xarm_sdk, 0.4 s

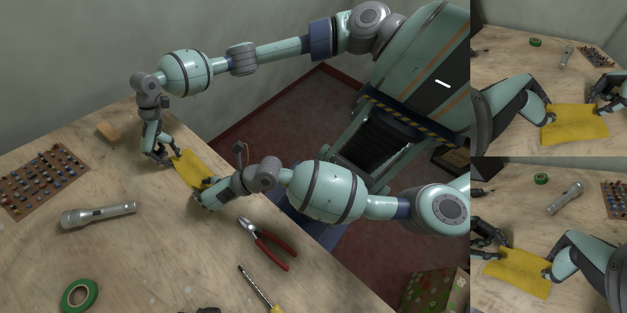R 598 -416 24, -37 47 -80, 91 0 -42, 9, tips 15 31 124, 15 65 126, 6 44 74, -10 40 66. L 600 -290 23, -11 -69 -72, -97 -8 22, 7, tips 15 -31 124, 15 -63 125, 6 -44 72, -10 -40 66. Camera 761 -71 583, -45 -33 -83, -69 71 9
right.set_servo_cartesian([598.4, -415.6, 24.1, -152.6, -25.2, 77.7])
right.set_gripper_position(79)
right.move_thumb(15.0, 30.7, 124.3)
right.move_index(14.9, 65.4, 126.4)
right.move_middle(6.3, 43.9, 73.9)
right.move_ring(-10.0, 40.1, 65.8)
left.set_servo_cartesian([600.0, -290.3, 22.9, 162.8, -41.2, -73.6])
left.set_gripper_position(66)
left.move_thumb(15.1, -31.0, 124.0)
left.move_index(15.4, -63.1, 125.1)
left.move_middle(6.3, -43.7, 72.0)
left.move_ring(-9.7, -40.4, 65.6)

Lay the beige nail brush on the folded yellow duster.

right.set_servo_cartesian([602.4, -415.9, 24.3, -152.6, -25.2, 77.7])
right.set_gripper_position(85)
right.move_thumb(15.0, 30.3, 124.3)
right.move_index(15.0, 63.5, 125.3)
right.move_middle(6.3, 43.8, 74.0)
right.move_ring(-10.0, 40.0, 66.0)
left.set_servo_cartesian([604.2, -290.3, 22.7, 162.8, -41.2, -73.6])
left.set_gripper_position(89)
left.move_thumb(15.1, -29.2, 124.0)
left.move_index(15.2, -64.6, 125.2)
left.move_middle(6.3, -43.7, 74.0)
left.move_ring(-9.7, -40.4, 65.7)
